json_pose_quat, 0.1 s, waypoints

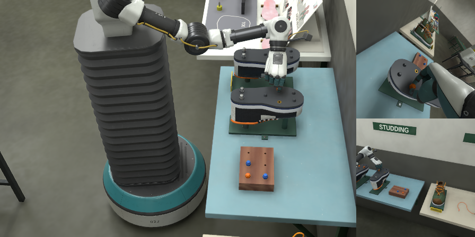R 572 -303 182, 0 0 -100, -20 -98 0, 4, tips 15 33 124, 16 59 125, 7 45 63, -10 42 56, -22 42 51. Base. Camera 264 -1600 1338, -4 71 -70, 100 -2 -8
{"arm": {"position": [0.572, -0.303, 0.182], "rotation": [0.000, -0.995, 0.099, 0.002], "gripper": 0.004, "thumb": [0.015, 0.033, 0.124], "index": [0.016, 0.059, 0.125], "middle": [0.007, 0.045, 0.063], "ring": [-0.010, 0.042, 0.056], "little": [-0.022, 0.042, 0.051]}, "base": [0.000, 0.000, 0.000]}

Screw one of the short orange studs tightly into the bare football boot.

{"arm": {"position": [0.572, -0.303, 0.184], "rotation": [0.003, -0.996, 0.090, 0.001], "gripper": 0.000, "thumb": [0.017, 0.047, 0.120], "index": [0.018, 0.045, 0.120], "little": [-0.021, 0.041, 0.052]}}
